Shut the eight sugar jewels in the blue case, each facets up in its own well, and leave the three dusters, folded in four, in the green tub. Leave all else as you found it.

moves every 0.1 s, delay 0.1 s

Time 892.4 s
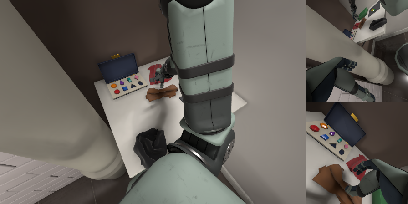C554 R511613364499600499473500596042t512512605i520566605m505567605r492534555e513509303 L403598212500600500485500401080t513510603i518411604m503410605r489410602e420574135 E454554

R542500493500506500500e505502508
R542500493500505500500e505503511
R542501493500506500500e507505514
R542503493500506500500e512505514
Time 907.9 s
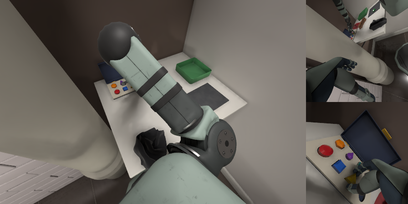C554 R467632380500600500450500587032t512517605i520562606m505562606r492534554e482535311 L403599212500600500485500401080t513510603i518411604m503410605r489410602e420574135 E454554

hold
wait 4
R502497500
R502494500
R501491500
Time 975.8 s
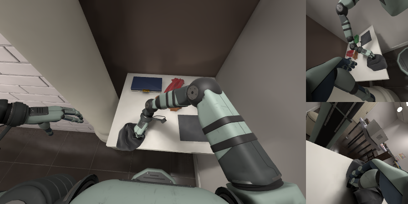C554 R484666311498600497435497424000t512531606i521541605m506545606r491534555e536566305 L422599293500600500414500449080t513510603i518411604m503410605r489410602e374574231 E505554

Rt501510497i498495498m499496498
Rt502523492i496490496m499491495r500500498
Rt504534484i494486493m498487491
Rt505536481i492485492m497484490r500500497
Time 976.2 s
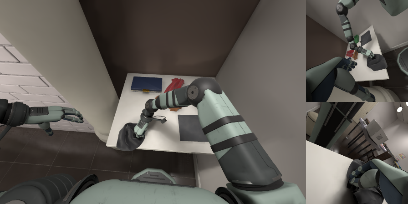C554 R484666311498600497435497424000t512533605i522539605m507543606r491534554e536566305 L422599293500600500414500448080t513510603i518411604m503410605r489410602e374574231 E505554

hold
R501501499r500500498
Rr500500498
Rr500500498
Rr500500498
Rr500501498
Rr500501498
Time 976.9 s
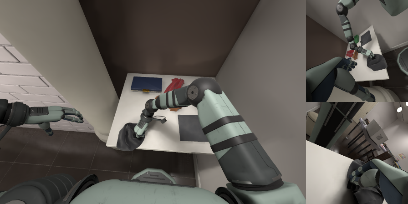C554 R484666311498600497435497424000t512536605i521538604m506542606r491534550e536566305 L422599293500600500414500449080t513510603i518411604m503410605r489410602e374574231 E505554

R501498499r500501498
R502496499
R502494499r500501499
R502493499
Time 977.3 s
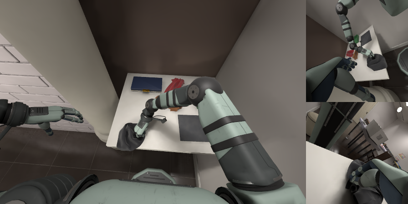C554 R485665311498600497435497424000t512536605i521538604m506542606r491535547e536565304 L422599293500600500414500448080t513510603i518411604m503410605r489410602e374574231 E505554

R502492498
R503492498
R503492499
R502492499
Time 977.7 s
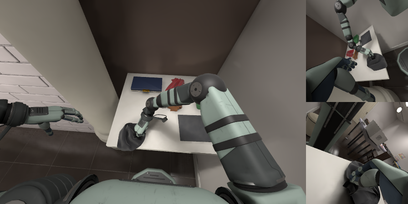C554 R485662311498600497435497424000t512536605i521538604m506542606r491536547e537562304 L422599293500600500414500449080t513510603i518411604m503410605r489410602e374574231 E505554

R502492499
R502492499
R503492499
R503492499
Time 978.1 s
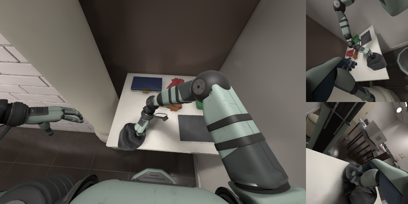C554 R486658311498600497435497424000t512536605i521538604m506542606r491536547e538559304 L422599293500600500414500449080t513510603i518411604m503410605r489410602e374574231 E505554

R502493499
hold
hold
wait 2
R503499500500501501500
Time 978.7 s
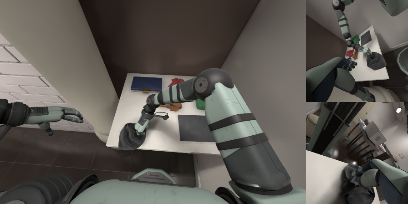C554 R486656311498600497435497424000t512536605i521538604m506542606r491536547e539557304 L422599293500600500414500448080t513510603i518411604m503410605r489410602e374574231 E505554

R505499502500502501500
R508499504500503500500
R510498505500504500500
R512498507500505500500
